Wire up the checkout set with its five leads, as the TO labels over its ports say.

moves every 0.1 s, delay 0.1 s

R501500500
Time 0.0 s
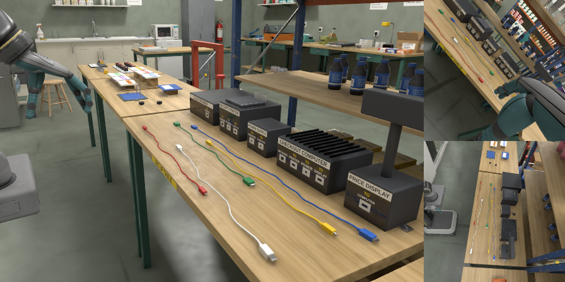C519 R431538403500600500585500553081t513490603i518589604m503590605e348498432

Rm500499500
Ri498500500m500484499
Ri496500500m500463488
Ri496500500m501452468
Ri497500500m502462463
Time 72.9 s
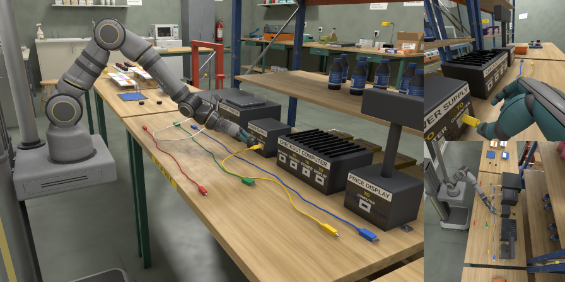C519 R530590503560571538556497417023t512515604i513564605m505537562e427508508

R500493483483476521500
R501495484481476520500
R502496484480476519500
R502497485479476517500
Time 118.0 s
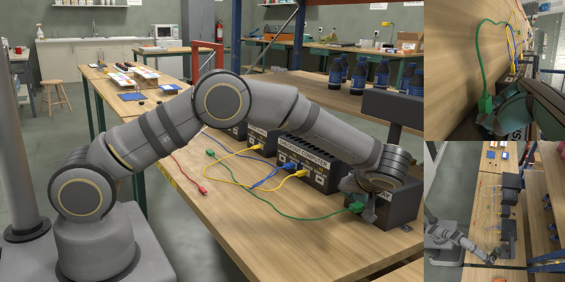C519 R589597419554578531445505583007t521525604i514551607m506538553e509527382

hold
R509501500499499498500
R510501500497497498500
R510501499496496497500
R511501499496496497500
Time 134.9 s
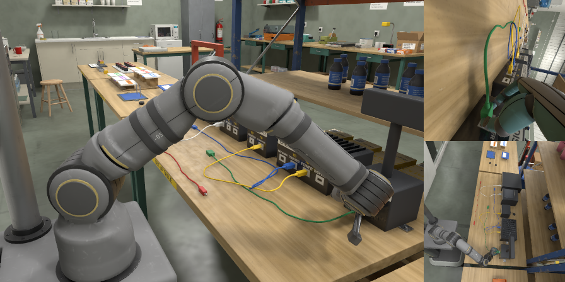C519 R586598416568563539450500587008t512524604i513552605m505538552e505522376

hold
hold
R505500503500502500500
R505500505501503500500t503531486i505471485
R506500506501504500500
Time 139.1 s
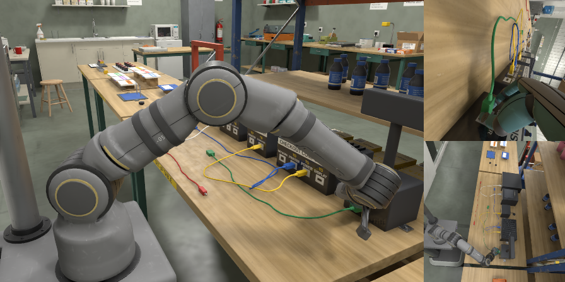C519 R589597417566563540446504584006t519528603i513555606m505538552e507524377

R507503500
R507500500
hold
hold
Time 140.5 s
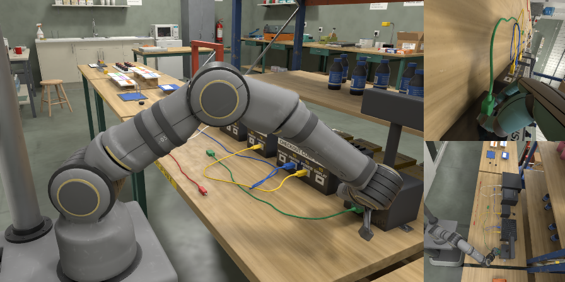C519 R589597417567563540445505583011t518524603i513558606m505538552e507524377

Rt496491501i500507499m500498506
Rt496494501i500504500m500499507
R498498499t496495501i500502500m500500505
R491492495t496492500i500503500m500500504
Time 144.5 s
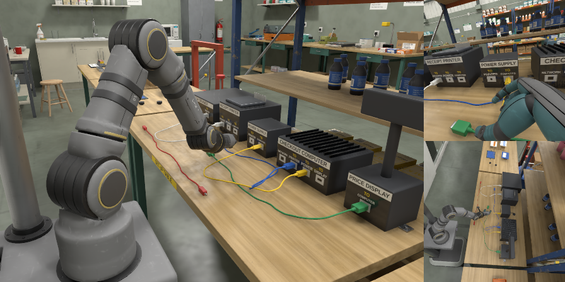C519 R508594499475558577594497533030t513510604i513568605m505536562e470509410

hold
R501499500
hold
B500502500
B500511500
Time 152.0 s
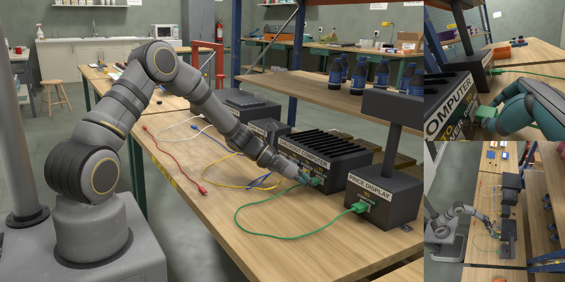C519 R567598449578558526530502405009t511525604i513554605m506538552e473520431

Rt505522492i504477491
Rt504523491i503476489
hold
Rt505523491i505476490
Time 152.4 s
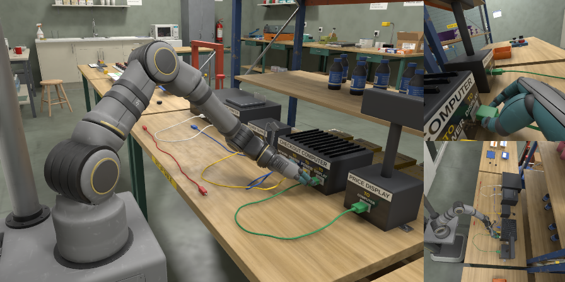C519 R568598449578558526530502405008t511525604i514554605m506538552e473520431

hold
Rt506526489i505473487
R504500501499500500500t506529487i506471486
R506500503t506530486i506470485
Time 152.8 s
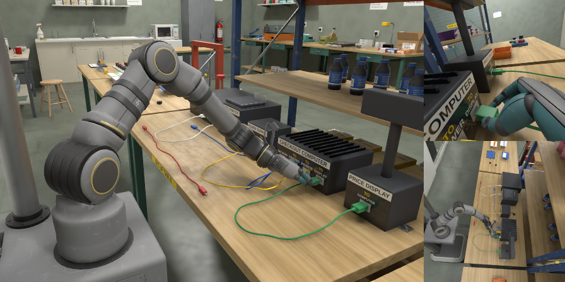C519 R568598449578558526530502405008t511525604i513553605m506538552e473521431

R508500504498500499500
R509500505
R511500504499497499500
R512500503499493499500
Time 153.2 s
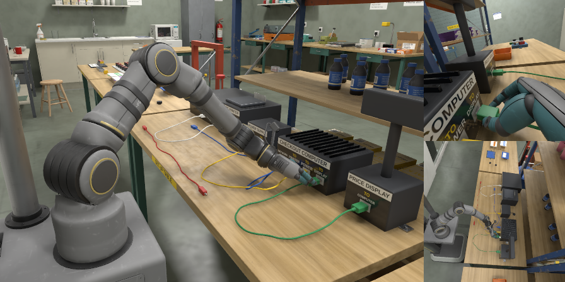C519 R568598450578558524530500405007t510527604i513554605m506538552e473522431

R512500501500491500500
R511501501500491500500
Rt505529487
hold
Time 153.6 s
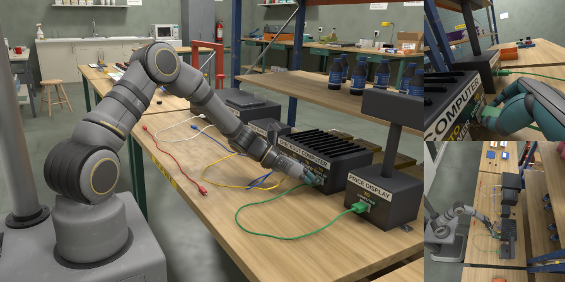C519 R570598450576558531538500407007t511526604i513554605m506538552e473521431

hold
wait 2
R506500501500498500500
R507499501500497500500
R509498501500496500500
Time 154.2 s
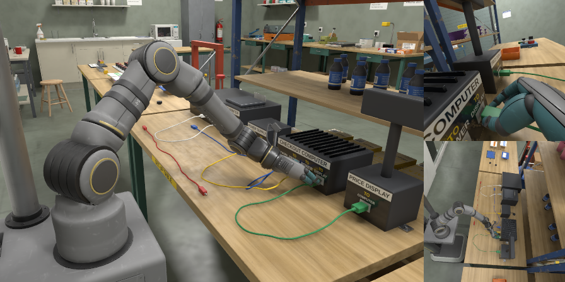C519 R570598450575558532539500408007t510526604i513554605m506538552e473520430

R509498501500496500500
R509499502
hold
hold
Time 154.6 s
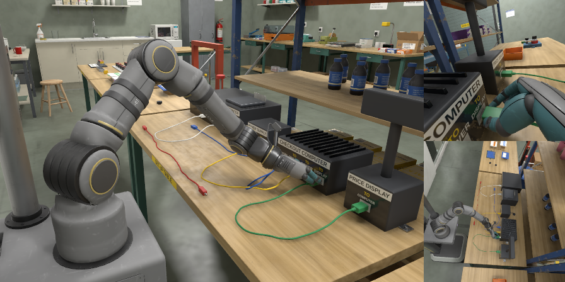C519 R571597449574558534542500409007t508527603i513554605m506538552e473520430

hold
R507499502
R508498502501500500500
R508497503
R508498503502500500500
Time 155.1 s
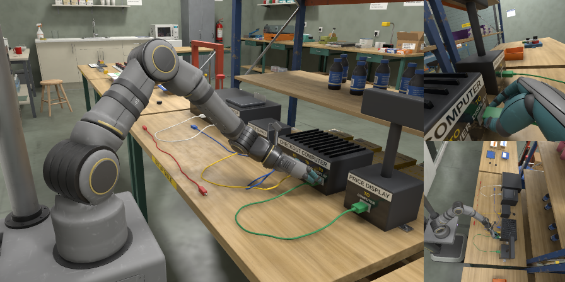C519 R571597450574558535542501409007t508527603i513554605m506538552e473519429

R508501503
R508504503502500500500e502506505
R508505503
R508504503501500500500
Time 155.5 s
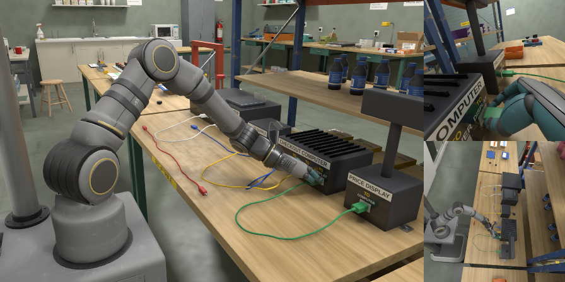C519 R571597450574558535542503409007t507527603i513554605m506538552e473520430

R508502503
R508500503
hold
R507500503
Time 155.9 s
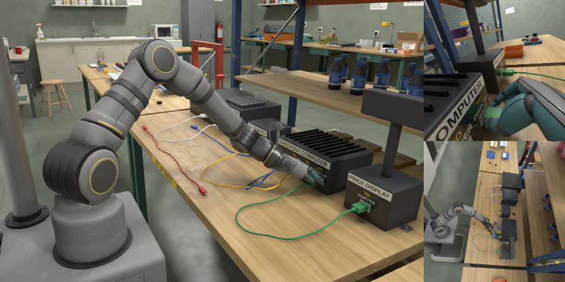C519 R572597450574558535541503409007t506527603i513554605m506538552e473520430

hold
hold
R506501503500500500500t511534482i508464479
R506501503500501500500t511535480i508462477
R506501505500503500500t511536480
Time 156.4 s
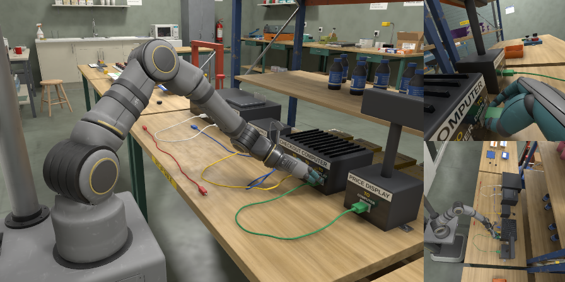C519 R572597450573558535541503409006t506527603i513554605m506538552e473520430

R506501506500505499500
R506502507500506499500
R506502507500506499500
R507502506500502500500
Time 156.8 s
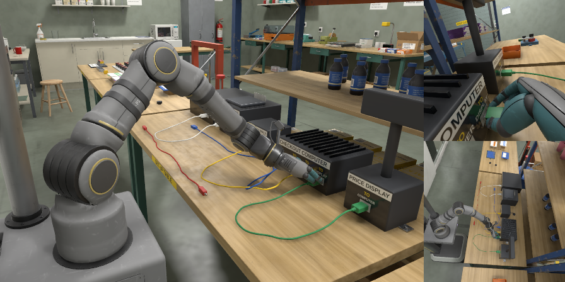C519 R572597450575558531536503407006t505529602i513555605m506538552e474521430

R508502503500499500500
R509502502500495500500
R510502501500493500500
R509502502500495499500
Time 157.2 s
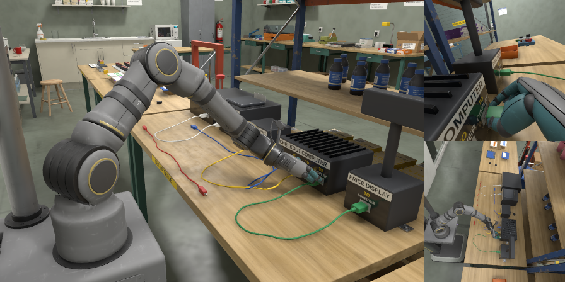C519 R572597450575558531536503407005t505529602i513555605m506538552e474521430

R508502503500498500500
hold
hold
R507502503500500499500
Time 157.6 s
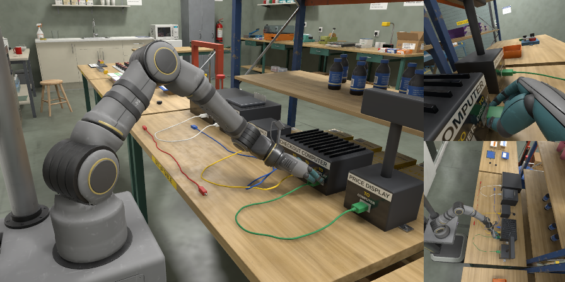C519 R572597450574558533538504408005t504529602i513555605m506538552e474521430

hold
hold
hold
R508501503500496499500
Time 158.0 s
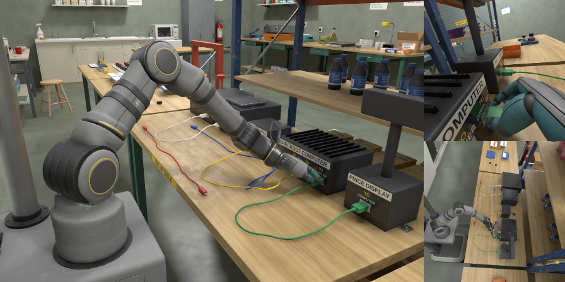C519 R572597450575558533538504407005t504529602i513555605m506538552e474521430

R508501502500493499500
R508503502500490499500
R508505502500488500500
R508505502500488500500
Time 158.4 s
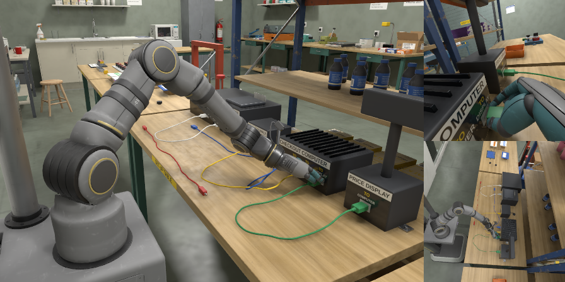C519 R572597450572557538544503410005t505529602i513555605m506538552e473520430

R508505503500488500500
R509503504500489500500
R509500505500490500500
R509499505500492500500
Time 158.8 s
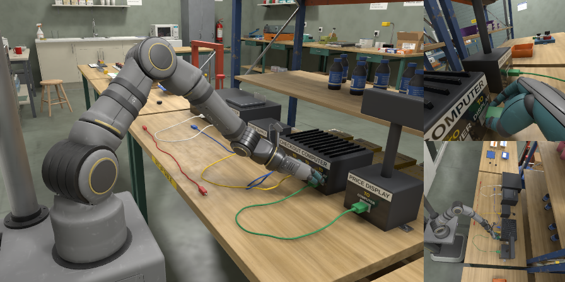C519 R572597450568558545553504415006t506528603i513555605m506538552e472519429

R509500506500493500500
R509502506
R509504507
R509503507
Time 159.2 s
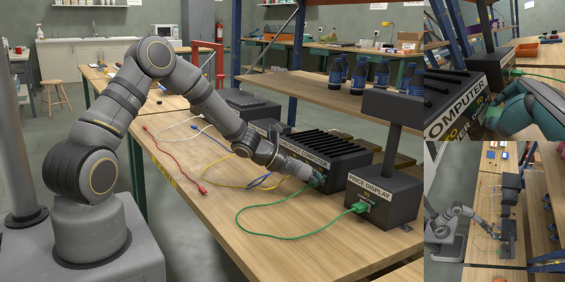C519 R572597449566558548557504418006t506528603i513555605m506538552e472518428

R509502507
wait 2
R509501508500502499500
R508501509500506499500e500509508
R508502509500510499500e502511510
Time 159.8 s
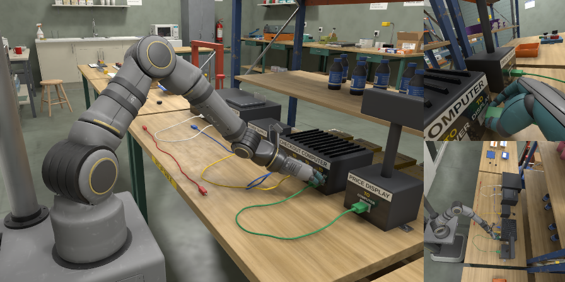C519 R572597449567558547556503417006t506528603i513554605m506538552e472518429

R508502510500513499500
R508502510500514500500
R508501510501515500500
R507502509501515500500
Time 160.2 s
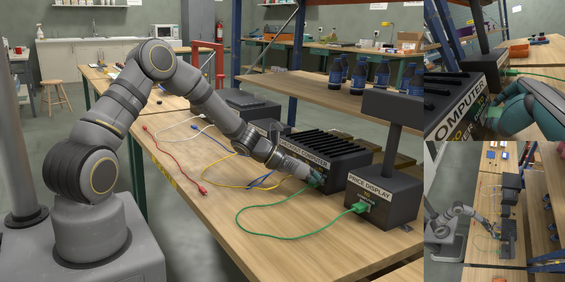C519 R572597450573558537543503410005t504529602i513555605m506538552e473521431

R507503509500515499500
R507503509500513499500
R506502508500510500500
R506502506500504500500t514530484i508459476
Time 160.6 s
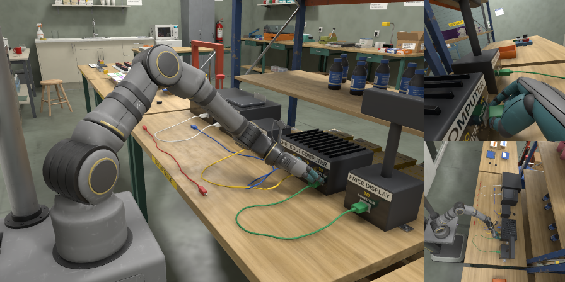C519 R573597451578558525528503404003t502532600i513557606m506538552e475524432

R506502504500499500500
hold
hold
R506503504500498499500
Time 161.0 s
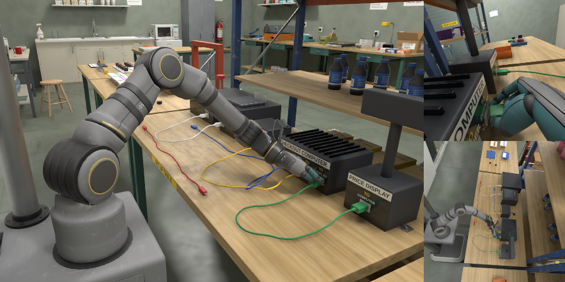C519 R573597451578558524527504404002t501533600i513558606m506538552e475524432

hold
hold
hold
R505502502500494499500t514526487i507460478
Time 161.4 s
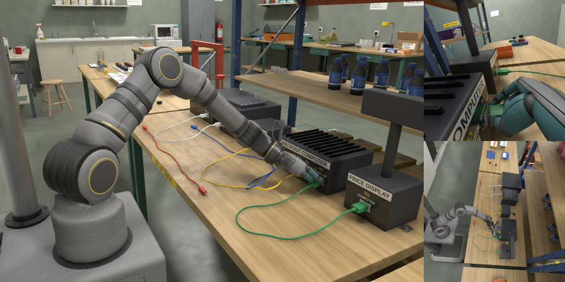C519 R573597451578558524527504404002t502533600i513558606m506538552e475524432

R503502499500489499500t514521492i506466484
R503502497500484499500t513517494i505469487
R502502495500481500500t512515495i504473489
R502502495500482500500t511513496i504476492
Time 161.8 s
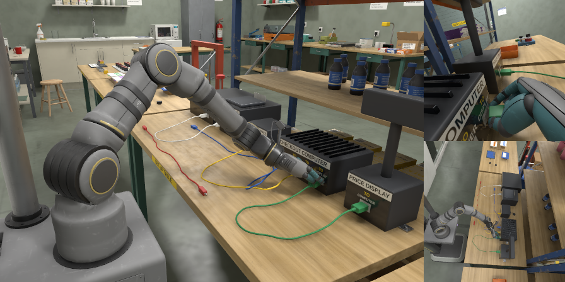C519 R572597450575557534539503408005t503530602i512556606m506538552e473521431

R502503496500483500500t509512497i503480494
R502502497500488500500i502482494
R502502499500492500500t505514496i501484495
Rt505513496i502486495
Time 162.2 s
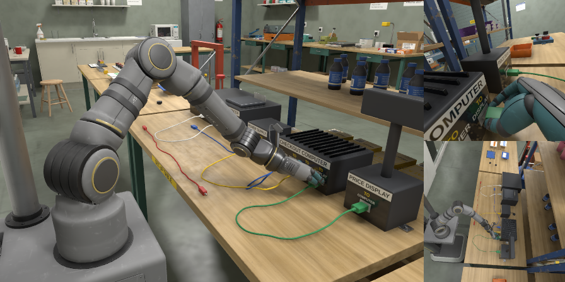C519 R572597449569557544552503415008t506526603i513554605m506538552e471519430

Rt504514496i502486496
Rt505519494i503484495
Rt504523492i503480493
Rt504523491
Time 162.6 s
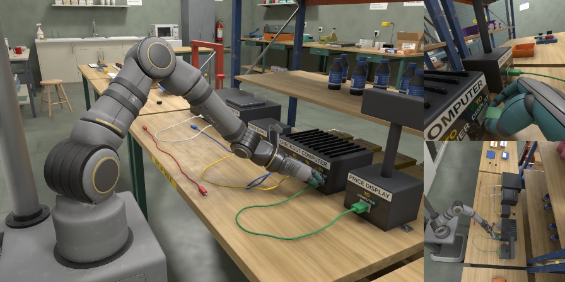C519 R572597449568557545553503415007t506527603i513554605m506538552e471519430

R502501500i503479492
R501501499t504518493i504481493
R497501496e495499501
R492501491t503517494i503482494
R487501484500499500500t503522491i502481493
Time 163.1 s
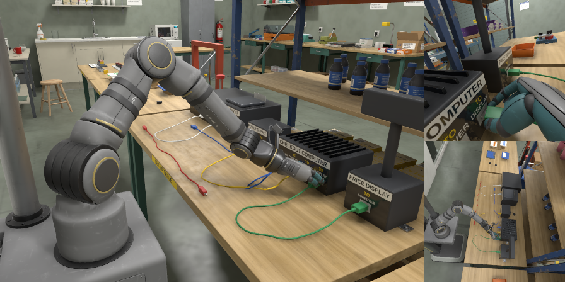C519 R572598449568557545553504415007t507527603i515554606m506538552e470519430

R482502477t503526489i502477491
R481503475t505522491i502480492
R483504475t506512497i501487496
R486504479t509506500i502491498
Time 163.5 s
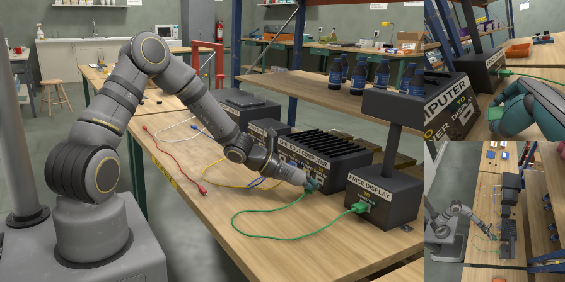C519 R566598442568557546554503416005t500528601i513554605m506538552e468515428

R490503484t510505500i501492498
R494502490t509507499i501493498
Rt506507499
Rm500499501
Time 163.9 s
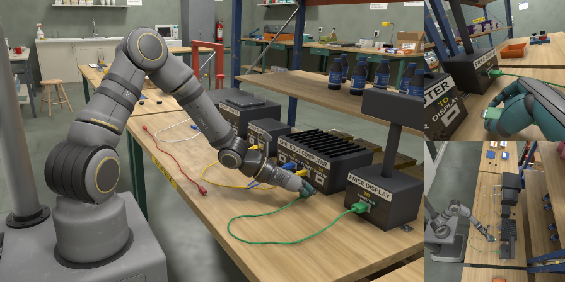C519 R563599438568557546554503416009t507525603i513555606m506538552e467514427

Rt503510498i501491498
Rt502513496i501490497
Ri501489497
hold
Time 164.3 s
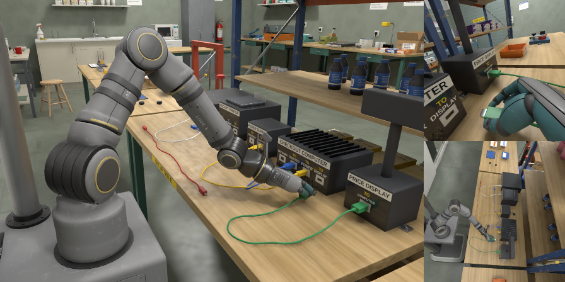C519 R563599438568557546554503416008t507526603i514555606m506537553e467514427

R500503498499501501500t502511497
R500506497498502502500t503511497
R500509497497505505500
R500509498497507506500
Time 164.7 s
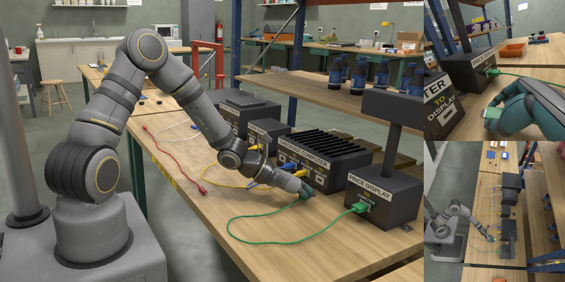C519 R563601437568559544552503415008t506526603i513555606m506537553e467515427

R500508500497508507500
R500507500497507507500
R500506500497505506500
R500505500498504505500
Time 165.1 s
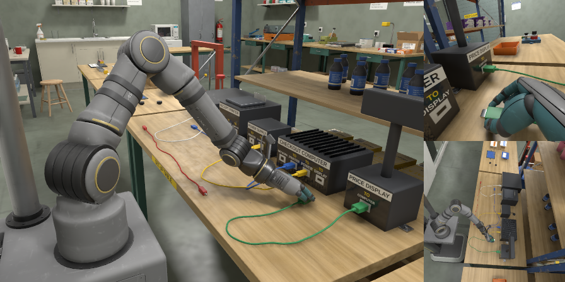C519 R563603437567565536545503411008t506526603i513555606m506537553e468516428

hold
hold
hold
hold
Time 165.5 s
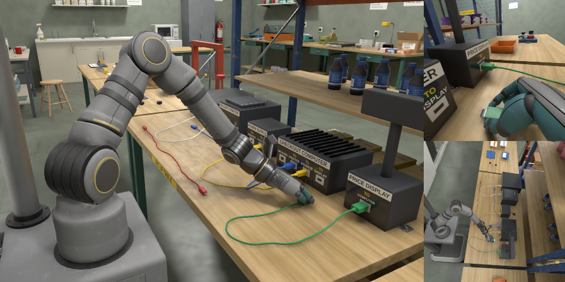C519 R563604437566567534543504410008t507526603i513555606m506537553e469516428

hold
Rt501506499i501494499
Rt499500500i500499500
Rt500499500i500501500
Rt500498500i500501500
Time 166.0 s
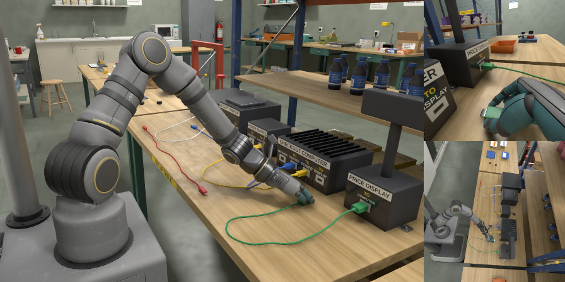C519 R563604437566567534543504410009t507525604i513557606m506537553e469516428

Rt500497500i500502500
Rt499497500i500502500
Rt502491500i500506499m500499503
Rt504490500m500500505
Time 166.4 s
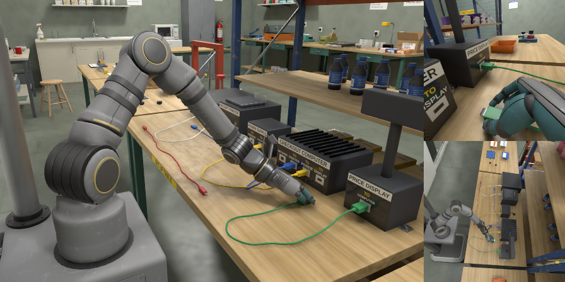C519 R563604437566567534543504410013t508522604i513559606m506537553e469516428

Rt505490501i499503500m500500506
Rt503497501i499501500m500500505
Rm500500504
Rt501502500m500500503
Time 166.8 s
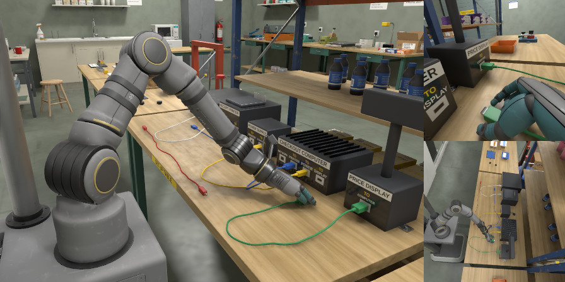C519 R563604437566567534543504410022t512515605i512563605m506537561e469516428

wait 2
R500490499
R499480498
R497471497
R494468495
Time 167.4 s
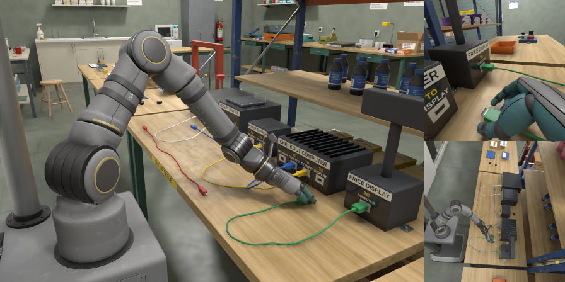C519 R563601437566567535544504410021t513516604i512563605m506537562e468513426

R492470495
R492475495
R494484496
R497491498
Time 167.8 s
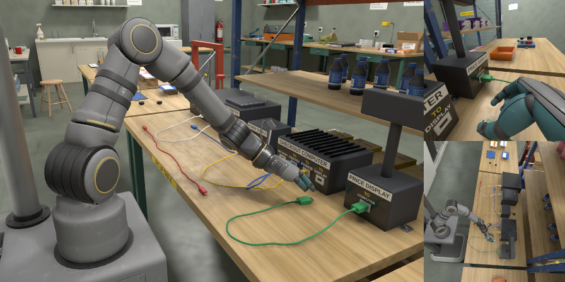C519 R561592436566567535543504410021t513516604i512563605m506537562e465508419

hold
hold
hold
hold
Rt500497501i500504501m499500504
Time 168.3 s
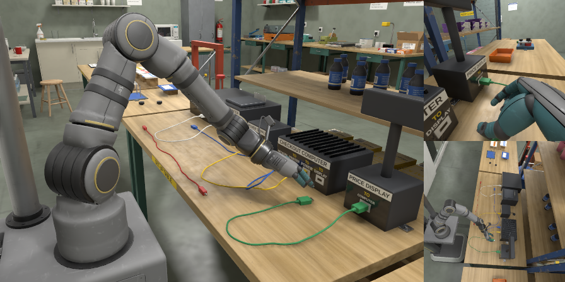C519 R560591436566567534543504410021t513516604i512563605m506537562e464507419

Rt500489501i502513501m499503519
Rt500480500i502520500m498521536
Rt500477498i505522498m497541538
Rm499549526
Rt500490498m500534509
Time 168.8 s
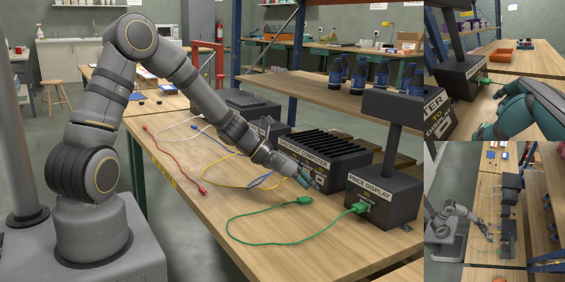C519 R560591436566567534543504410065t513496605i516585605m503562601e464507419

Rm501519501
hold
hold
hold
